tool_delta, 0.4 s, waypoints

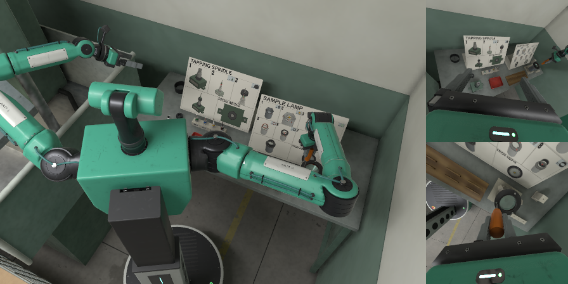R 403 1196 811, 1 100 0, 96 -1 28, 25. L -334 937 1098, 76 58 31, 53 -27 -80, 110. Base. Camera 2283, -1 81 59, 100 1 0

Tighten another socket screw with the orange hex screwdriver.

R501498500500500398475 L500500500500500500500 B500500500
